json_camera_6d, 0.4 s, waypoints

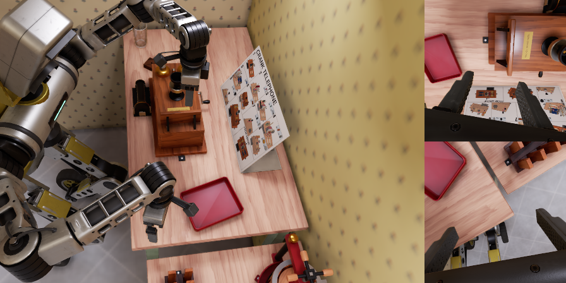R -137 196 967, -10 55 83, -18 81 -56, 110. L -63 -138 1057, -10 55 83, 6 -83 56, 60. Base. Camera 1844, 10 -55 -83
{"right": {"position": [-0.137, 0.196, 0.967], "rotation": [0.978, 0.210, -0.019, -0.184, 0.806, -0.563], "gripper": 0.110}, "left": {"position": [-0.063, -0.138, 1.057], "rotation": [-0.993, -0.105, -0.047, 0.061, -0.825, 0.561], "gripper": 0.060}, "base": [0.000, 0.000, 0.000]}

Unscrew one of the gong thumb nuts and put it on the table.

{"right": {"position": [-0.137, 0.196, 0.967], "rotation": [0.978, 0.209, -0.020, -0.184, 0.806, -0.563], "gripper": 0.110}, "left": {"position": [-0.063, -0.139, 1.058], "rotation": [-0.993, -0.105, -0.047, 0.060, -0.826, 0.561], "gripper": 0.060}, "base": [0.057, 0.007, 0.213]}
